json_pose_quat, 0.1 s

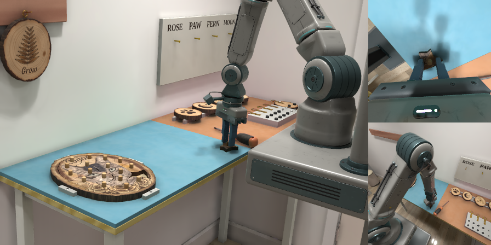R 394 -121 810, 0 1 -100, 89 -46 0, 28. Base. Camera -277 1208 1331, 51 -80 -30, -83 -55 6
{"arm": {"position": [0.394, -0.121, 0.810], "rotation": [0.002, -0.855, -0.519, -0.004], "gripper": 0.028}, "base": [0.000, 0.000, 0.000]}

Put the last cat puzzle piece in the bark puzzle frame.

{"arm": {"position": [0.393, -0.121, 0.805], "rotation": [0.001, -0.855, -0.519, -0.003]}}
